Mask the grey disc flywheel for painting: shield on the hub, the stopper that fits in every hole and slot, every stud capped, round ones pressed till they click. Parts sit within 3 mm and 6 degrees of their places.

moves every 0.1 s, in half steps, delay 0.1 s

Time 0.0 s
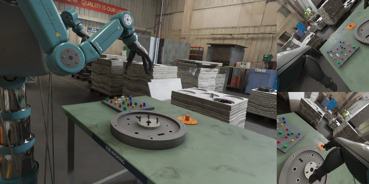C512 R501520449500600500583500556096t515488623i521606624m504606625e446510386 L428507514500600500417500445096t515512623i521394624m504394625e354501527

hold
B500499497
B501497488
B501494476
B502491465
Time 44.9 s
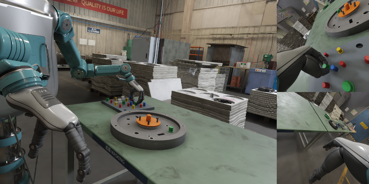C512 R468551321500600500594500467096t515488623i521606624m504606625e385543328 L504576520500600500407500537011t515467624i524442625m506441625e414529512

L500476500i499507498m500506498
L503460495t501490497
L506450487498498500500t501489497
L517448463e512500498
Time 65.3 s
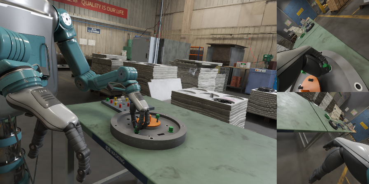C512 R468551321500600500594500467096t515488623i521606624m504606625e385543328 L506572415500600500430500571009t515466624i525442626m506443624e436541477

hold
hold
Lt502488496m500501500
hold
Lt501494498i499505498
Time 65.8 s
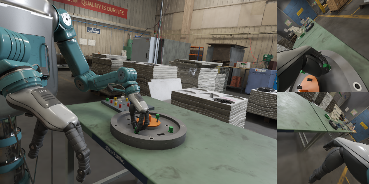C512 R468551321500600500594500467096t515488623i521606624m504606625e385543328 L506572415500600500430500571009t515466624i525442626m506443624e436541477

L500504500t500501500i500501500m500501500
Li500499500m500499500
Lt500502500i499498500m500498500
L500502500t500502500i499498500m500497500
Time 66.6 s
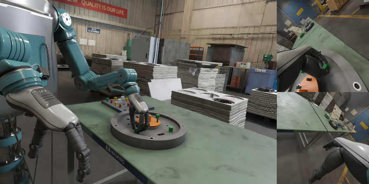C512 R468551321500600500594500467096t515488623i521606624m504606625e385543328 L506573415500600500430500571019t515471624i525437626m506437624e436541477

L505478495
L512478488
L519488477
L519504477
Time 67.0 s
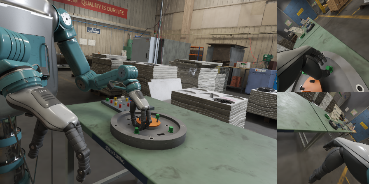C512 R468551322500600500594500467096t515488623i521606624m504606625e385543328 L507569414500600500430500571027t515474624i524432625m506432625e438540476

L510518488
L504526497
L498532502
L498536502
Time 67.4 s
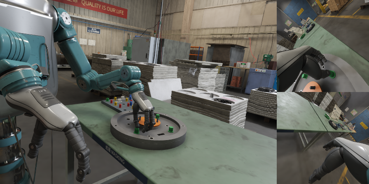C512 R468551322500600500594500467096t515488623i521606624m504606625e385543328 L510570411501600500429501571028t515475624i524432625m506432625e440540473

Lt501499500
hold
Li499500500
Lt501498501
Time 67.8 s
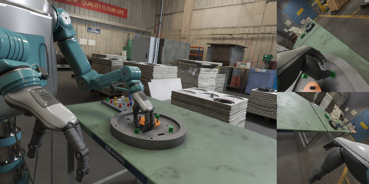C512 R468551322500600500594500467096t515488623i521606624m504606625e385543328 L510570411500600500429500571029t515476624i524432625m506432625e441540472

L496532503
L496518503e486508498
L498504502t501498501
L498490502t501498501
L497478505
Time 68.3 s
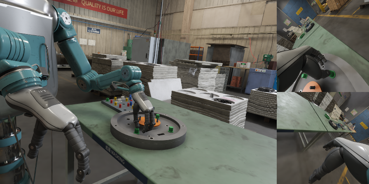C512 R468551321500600500594500467096t515488623i521606624m504606625e385543328 L510570411499600501430499571027t515474624i523432625m506432625e440540472

L491470520t501500500
L482474541500496500500t500501499
L472486567500488500500
L462494587500482500500
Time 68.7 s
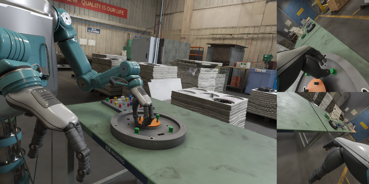C512 R468551321500600500594500467096t515488623i521606624m504606625e385543328 L508565415500600500429500570026t516473625i523432625m506432625e439540475

L456500598500480500500
L455500602500480500500
L455502602500480500500
L455502602500480500500e422490558
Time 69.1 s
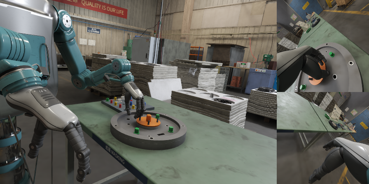C512 R468551321500600500594500467096t515488623i521606624m504606625e385543328 L499564434500600500420500560027t516474624i523432625m506432625e426541490

L455502602500480502500e419486553
L455500602500480502500e418480547
L457500602502478500500
L455502602502478500500
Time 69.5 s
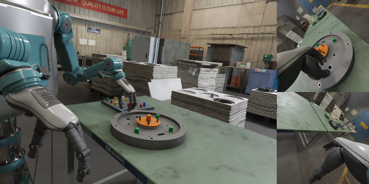C512 R468551321500600500594500467096t515488623i521606624m504606625e385543328 L490564455500600499412501548027t516474624i523432625m506432625e409538501

L455502602502480502500
L455500602500480502500
L457500602500480500500
L455502602502478500500
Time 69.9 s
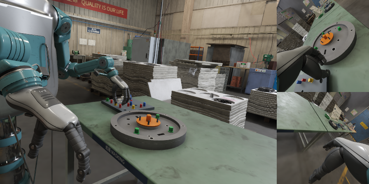C512 R468551321500600500594500467096t515488623i521606624m504606625e385543328 L480564476500600500406500534027t516474624i523432625m506432625e391531508

L455502602502478500500
L455500602500480502500
L455500602500480502500e447474496
L455502602500478500500e452476491
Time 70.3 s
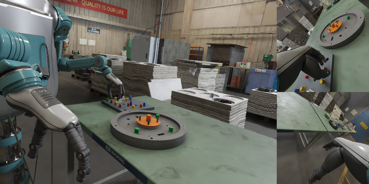C512 R468551321500600500594500467096t515488623i521606624m504606625e385543328 L471564498500600500402500520027t516474624i523432625m506432625e376524509

L454502600502478500500e456476492
L456502600502482500500e465474499
L459512591500488500500
L465524578
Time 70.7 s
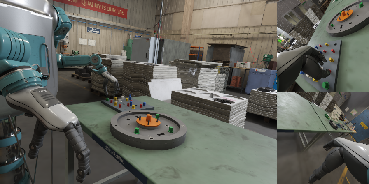C512 R468551321500600500594500467096t515488623i521606624m504606625e385543328 L461564519500600500400500505027t516474624i523432625m506432625e367519508

L479532550
L491532524
L499522504
hold
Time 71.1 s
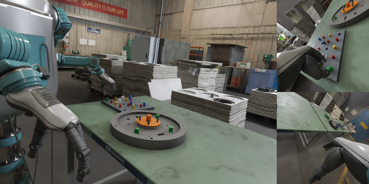C512 R468551322500600500594500467096t515488623i521606624m504606625e385543328 L457570530500600499400500503027t516474624i523432625m506432625e366517508

hold
L500500500
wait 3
L500508500
L500516500
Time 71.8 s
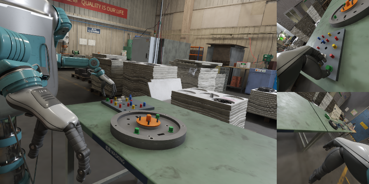C512 R468551321500600500594500467096t515488623i521606624m504606625e385543328 L457571530500600500400500503027t516474624i523432625m506432625e366518508

L498520500
L498520500
L500512500
hold
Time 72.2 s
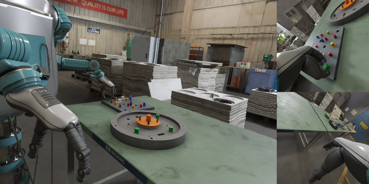C512 R468551321500600500594500467096t515488623i521606624m504606625e385543328 L456575530500600500400500503027t516474624i523432625m506432625e366519507

hold
L500500500t500498500i500502500m501503500
Lt500496500i500505500m501505500
Lm500505500
Lt499496500i500505500m500506500
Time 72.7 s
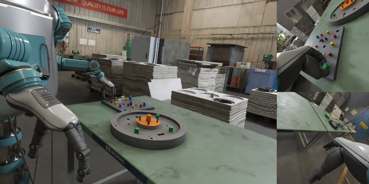C512 R468551321500600500594500467096t515488623i521606624m504606625e385543328 L456575530500600500400500503022t516472624i523435625m507436626e367519507

Lt499497500i500505500m500506500
Lt500497500i500505500m500506500
Lt500497500i500505500m500506500
Lt500501500i500505500m500500499
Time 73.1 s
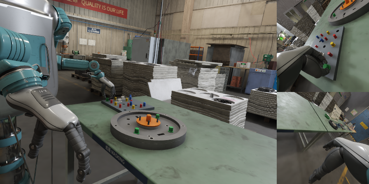C512 R468551321500600500594500467096t515488623i521606624m504606625e385543328 L456575530500600500400500503013t515469624i524440626m507442626e367519507

Lt500497499i500501499m500503498
Lt501490497i499503498m499505497
L498500500t501488497i499503498m499506498
L500486500i499504499
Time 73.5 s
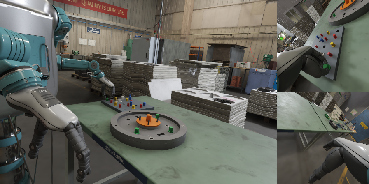C512 R468551321500600500594500467096t515488623i521606624m504606625e385543328 L456575530500600500400500503011t515468624i524441625m506443625e367519507

L502468498i499505499
L505452491500504500500
L511448478500510500500
L525450450500520500500
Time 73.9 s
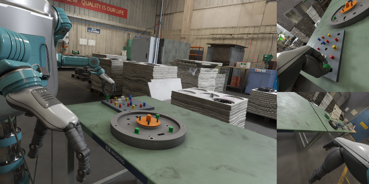C512 R468551321500600500594500467096t515488623i521606624m504606625e385543328 L457568529500600500400500505010t515467624i523441626m506443625e366517508

L537458422500530500500
L544472404500534500500
L547486398500536500500
L549496396500536500500
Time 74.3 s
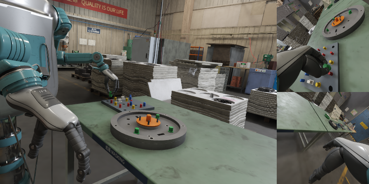C512 R468551321500600500594500467096t515488623i521606624m504606625e385543328 L465561512500600500403500525010t515467624i523441626m506443625e370515513

L549498396498536500500
L549500396498534500500t500489497i499506498
L549500396500534500500t500488496i499507497m500506497
L551500397500536500500t501486496i499508497m500507497
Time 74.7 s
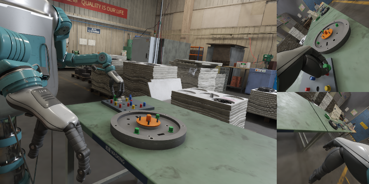C512 R468551321500600500594500467096t515488623i521606624m504606625e385543328 L475561491500600500413500549010t515467624i524441625m506443625e383518518

L549498398498536500500e600514509
L549500396498534500500e605514500
L549500396498534498500e608512492
L548500402500528498500e603514483
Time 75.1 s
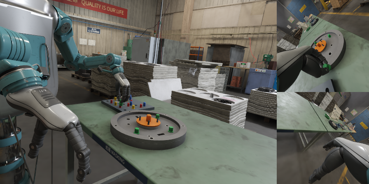C512 R468551321500600500594500467096t515488623i521606624m504606625e385543328 L485561469499600501428499569009t515466624i524442625m506443625e404520521

L544500413500520500500e589518471
L535506436498510500500
L524512460
L511512482t501489496i498506498m500506497
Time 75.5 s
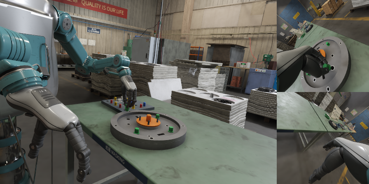C512 R468551321500600500594500467096t515488623i521606624m504606625e385543328 L493562454499600501437499578009t515466624i524442625m506443625e422524516

Lt501491497i499505498m500505498
hold
hold
hold
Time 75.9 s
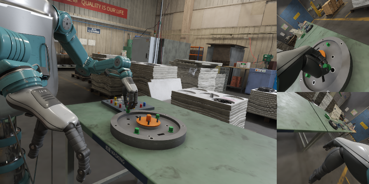C512 R468551321500600500594500467096t515488623i521606624m504606625e385543328 L494563452500600500437500577010t515467624i524441625m506443626e424525514

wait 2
L498512502
L496524503
L496526503
L500522502
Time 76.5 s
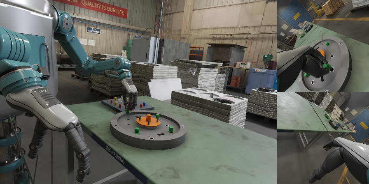C512 R468551321500600500594500467096t515488623i521606624m504606625e385543328 L494565452500600500437500577010t515467624i524441625m506443626e423526514

L504520499
L506518497
L508516497
L508512497
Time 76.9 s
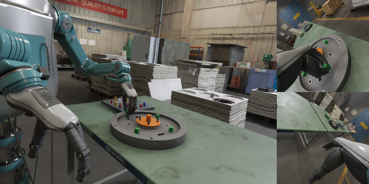C512 R468551321500600500594500467096t515488623i521606624m504606625e385543328 L494569452500600500437500577010t515467624i524441625m506443626e422527513

L504512499
L500510500
L498508500
hold
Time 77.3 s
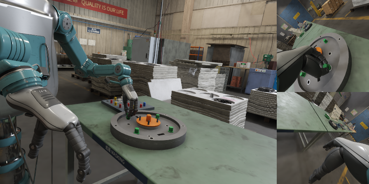C512 R468551321500600500594500467096t515488623i521606624m504606625e385543328 L495572452500600500437500577010t515467624i524441625m506443626e423528512

hold
L500500500
hold
Lt501495499i499503499m500502499
L500504500t500499500i500501500m500501500
Lt500501500i500499500m500499500
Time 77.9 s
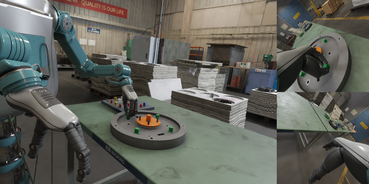C512 R468551321500600500594500467096t515488623i521606624m504606625e385543328 L495572452500600500437500577011t515467624i524441625m506443626e422528512

L500504500t500501500i500498500m500498500
Lt500502500i500498500m500498500
Lt500503500i500497500m500497500
L500496500t500505500i500495500m500491500
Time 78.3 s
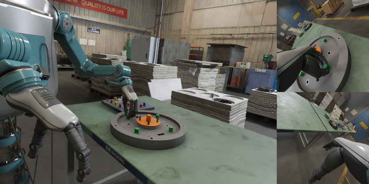C512 R468551321500600500594500467096t515488623i521606624m504606625e385543328 L495573452500600500437500577015t515469624i524439625m507440626e422528511

L500492500t500503500m500493499
L502486500
L505478495m500499500
L510478486
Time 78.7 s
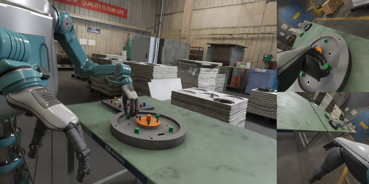C512 R468551321500600500594500467096t515488623i521606624m504606625e385543328 L496571452500600500437500577024t515473624i524434625m507433625e423527512

L517488477
L515504478i499499500
L508518489
L502526498
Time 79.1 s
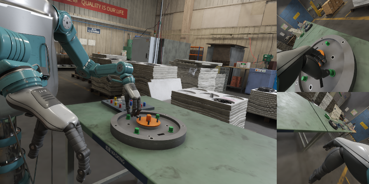C512 R468551321500600500594500467096t515488623i521606624m504606625e385543328 L498570448500600500437500577025t515473624i524434625m507433626e427528509

L500532500
L498536500t500499500
hold
L496534503
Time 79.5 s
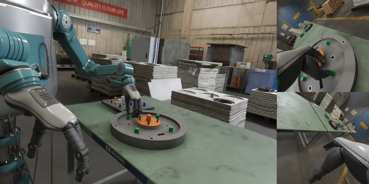C512 R468551321500600500594500467096t515488623i521606624m504606625e385543328 L499570448500600500437500577027t515475624i523433625m507433626e427529508

Lt500497501
hold
L496530503
L496518503t499497501
L498504502t499497500
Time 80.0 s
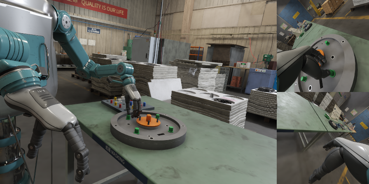C512 R468551321500600500594500467096t515488623i521606624m504606625e385543328 L499570448499600501437499577026t515474624i523433625m507433626e428529508

L498490500
L498476502
L499470520498494498500t500501500
L501474546500486498500
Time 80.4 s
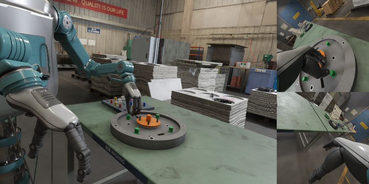C512 R468551321500600500594500467096t515488623i521606624m504606625e385543328 L498567448500600500436500577023t515471625i523433625m507433626e428528510

L504486578500476498500e460484530
L503494601500468500500e448484532
L503500613500464500500e444484529
L503500617500462500500e447486524
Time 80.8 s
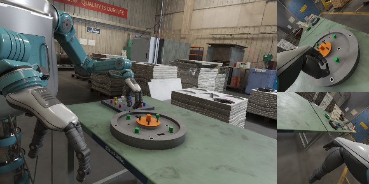C512 R468551321500600500594500467096t515488623i521606624m504606625e385543328 L499564466500600500423500564024t515472625i523433625m507433626e420524515

L503502617502462500500e452490517
L503502617502462500500e459494510
L504510609502466500500
L502522597500470500500
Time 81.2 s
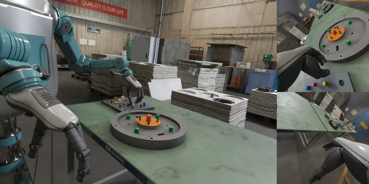C512 R468551321500600500594500467096t515488623i521606624m504606625e385543328 L500564490500600500409501541024t515473625i523433625m507433626e410522519

L502532564500482500500
L500536530
L501524508
L500510502502500500500
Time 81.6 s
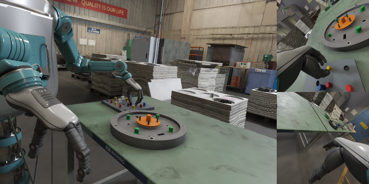C512 R468551321500600500594500467096t515488623i521606624m504606625e385543328 L500571501500600499405500531024t515473625i523433625m507433626e406523519

hold
L500500498
hold
hold
hold
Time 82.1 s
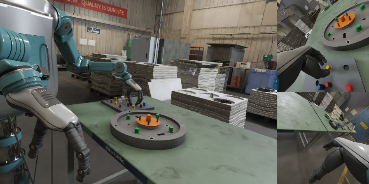C512 R468551321500600500594500467096t515488623i521606624m504606625e385543328 L500571501500600500405500531024t515473625i523433625m507433626e406523519

L500508498
L500516498
L500522498
L500520500
L500512500
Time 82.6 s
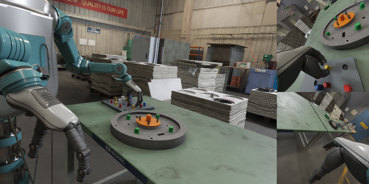C512 R468551321500600500594500467096t515488623i521606624m504606625e385543328 L500574501500600500405500531024t515473625i523433625m507433626e406524518

L500504500
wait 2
Lt500494500i500504500m500506500
hold
Lt500494500i500504500m500506500
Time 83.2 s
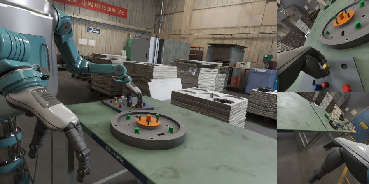C512 R468551321500600500594500467096t515488623i521606624m504606625e385543328 L500575501500600500405500531023t515472625i523434625m507434626e406524517

Lt500495500i500505500m500506500
Lt500495500m500506500
Lt500495500i500505500m500506500
Lt500500499i500505500m500501499
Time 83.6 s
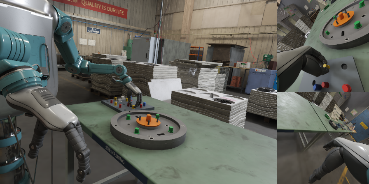C512 R468551321500600500594500467096t515488623i521606624m504606625e385543328 L500575501500600500405500531010t515466625i523440625m507442626e406524517

Li500505500
Lt501490497i500502499m499505498
Lt502484495i499503498m499508497
Lt502484496
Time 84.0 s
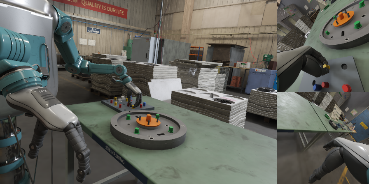C512 R468551321500600500594500467096t515488623i521606624m504606625e385543328 L500575501500600500405500531009t515466625i524443626m506443625e406524517

Li499505498
L500492500t500488496
L500478500t500488496i499506498
L503462495
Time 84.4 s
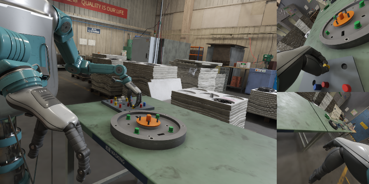C512 R468551321500600500594500467096t515488623i521606624m504606625e385543328 L500575501500600500405500531006t516463625i524441625m506443626e406524518

L510452486
L523452466500502500500
L539458439
L553472419500502502500
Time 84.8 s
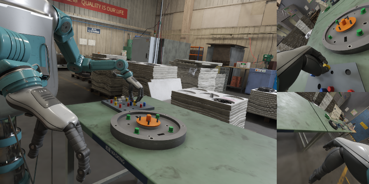C512 R468551322500600500594500467096t515488623i521606624m504606625e385543328 L502566498501600500405501532006t516463624i524441625m506443626e409522519

L559484410500504500500
L561494408500504500500
L559498406500504500500t499487496i498507498m500508497
L559500406t500485495i498508497e576524438
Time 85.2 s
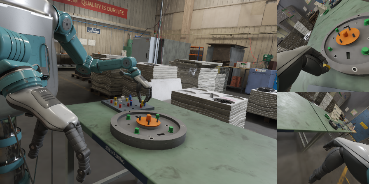C512 R468551321500600500594500467096t515488623i521606624m504606625e385543328 L514562480500600500406500534006t516463624i524441625m506443626e425524515

L561500406498504498500t500483494i498509497m500509496
L563500406498504498500
L561500406500504500500i499508497
L557500409500504500500
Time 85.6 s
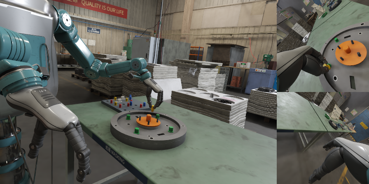C512 R468551321500600500594500467096t515488623i521606624m504606625e385543328 L526562461500600500407500536006t515463625i523442625m507444626e441528501

L556500415
L546504432
L534510458
L521512481
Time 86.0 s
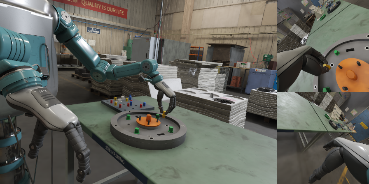C512 R468551321500600500594500467096t515488623i521606624m504606625e385543328 L538563444499600500407499538006t515463625i524442625m507444626e453527486

hold
hold
hold
hold
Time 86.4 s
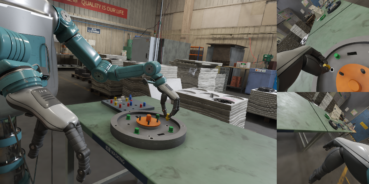C512 R468551321500600500594500467096t515488623i521606624m504606625e385543328 L540564441500600500407500538006t515463625i524442625m507444626e455527483

hold
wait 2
L498516500
L496530501
L498532502
